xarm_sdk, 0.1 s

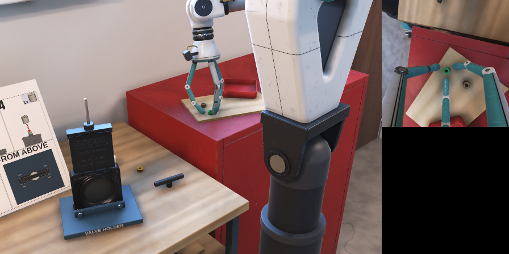R 468 -257 125, -24 8 -97, 91 -34 -26, 34, tips 0 -20 199, 20 13 200, -21 14 200. Camera -363 602 691, 65 -61 -46, -69 -73 -1
arm.set_servo_cartesian([467.9, -256.9, 125.0, -165.0, 0.3, 69.7])
arm.set_gripper_position(163)
arm.move_thumb(0.0, -19.9, 199.4)
arm.move_index(20.5, 13.0, 199.8)
arm.move_middle(-21.3, 13.8, 199.8)

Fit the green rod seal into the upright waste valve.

arm.set_servo_cartesian([467.1, -255.4, 123.2, -170.4, -0.1, 69.7])
arm.set_gripper_position(158)
arm.move_thumb(0.0, -20.1, 199.4)
arm.move_index(19.5, 12.0, 199.8)
arm.move_middle(-20.7, 14.7, 200.0)
